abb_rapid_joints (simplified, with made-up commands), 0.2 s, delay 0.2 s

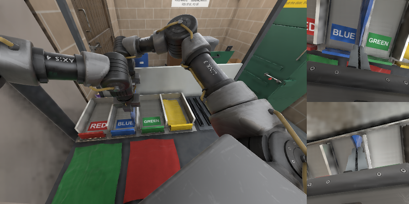R joints 114 16 -121 79 -70 8 -2, 671 -221 167, 31 -15 -94, -44 -90 0, 2. L joints 121 -16 -112 90 -56 10 -6, 498 -136 167, 31 -15 -94, -44 -90 0, 2. Torso joints 719. Base. Head -32 43. Camera 121 -44 564, 62 -38 -68, -52 -85 0
T_ROB_R: MoveAbsJ [114.2,15.6,-121.0,78.8,-69.8,7.5,-2.3], v10, fine, tool0;
T_ROB_R: g_MoveTo 2.3;
T_ROB_L: MoveAbsJ [121.2,-16.5,-112.1,90.1,-56.0,9.8,-6.0], v10, fine, tool0;
T_ROB_L: g_MoveTo 2.2;
Set_torso [719.0];
Set_base [0.0,0.0,0.0];
Set_head [-31.6,42.9];

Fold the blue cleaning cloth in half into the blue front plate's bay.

T_ROB_R: MoveAbsJ [112.0,15.8,-121.2,79.2,-68.5,5.3,-1.7], v50, fine, tool0;
T_ROB_R: g_MoveTo 4.9;
T_ROB_L: MoveAbsJ [118.8,-17.1,-113.4,90.2,-55.3,7.4,-5.9], v50, fine, tool0;
T_ROB_L: g_MoveTo 0.0;
Set_head [-31.5,42.9];
